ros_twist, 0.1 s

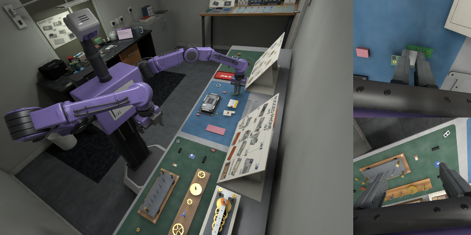R 419 -68 259, 0 0 -100, 0 100 0, 94. L 520 636 21, 0 0 -100, 99 15 0, 14. Base. Camera 836 -328 801, -50 49 -71, 79 60 -14

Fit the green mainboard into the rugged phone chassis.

right_twist: {linear: {x: 0.000, y: 0.000, z: 0.000}, angular: {x: 0.00, y: 0.00, z: 0.00}}
right_gripper: {position: 0.094}
left_twist: {linear: {x: 0.000, y: 0.000, z: 0.000}, angular: {x: 0.00, y: 0.00, z: 0.00}}
left_gripper: {position: 0.010}
cmd_vel: {linear: {x: 0.000, y: 0.000}, angular: {z: 0.00}}
